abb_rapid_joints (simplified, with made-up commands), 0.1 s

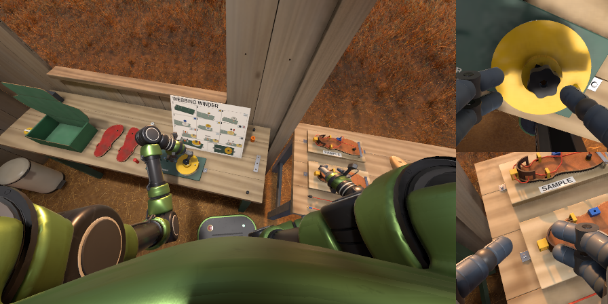R joints 76 -20 135 -117 104 -130, 320 -480 992, 65 -41 -65, -53 -85 0, 34, tips 0 -26 145, 12 25 146, -12 25 146. L joints 9 2 114 45 -114 100, 459 210 911, 3 0 -100, 1 -100 0, 49, tips 0 33 145, 12 -32 146, -12 -33 146. Torso joints 649. Base. Head -4 62. Camera 97 -5 1636, 47 -3 -88, -7 -100 0
T_ROB_R: MoveAbsJ [76.1,-19.7,134.9,-116.7,103.5,-130.1], v10, fine, tool0;
T_ROB_R: g_MoveTo 34.1;
T_ROB_R: Set_thumb [0.0,-25.9,145.5];
T_ROB_R: Set_index [11.5,25.2,146.1];
T_ROB_R: Set_middle [-11.5,25.2,146.4];
T_ROB_L: MoveAbsJ [9.4,1.9,114.2,44.6,-113.7,99.8], v10, fine, tool0;
T_ROB_L: g_MoveTo 48.9;
T_ROB_L: Set_thumb [0.0,33.4,145.0];
T_ROB_L: Set_index [11.5,-32.2,146.4];
T_ROB_L: Set_middle [-11.5,-33.1,146.4];
Set_torso [648.8];
Set_base [0.0,0.0,0.0];
Set_head [-3.7,61.9];

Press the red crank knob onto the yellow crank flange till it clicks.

T_ROB_R: Set_thumb [0.0,-25.8,145.5];
T_ROB_R: Set_index [11.5,25.1,146.1];
T_ROB_R: Set_middle [-11.5,25.6,146.1];
T_ROB_L: MoveAbsJ [16.3,1.0,117.2,44.3,-111.3,98.2], v300, fine, tool0;
T_ROB_L: g_MoveTo 49.1;
T_ROB_L: Set_thumb [0.0,33.5,145.0];
T_ROB_L: Set_index [11.5,-32.4,146.7];
T_ROB_L: Set_middle [-11.5,-32.7,146.4];
Set_base [-0.1,0.0,0.0];
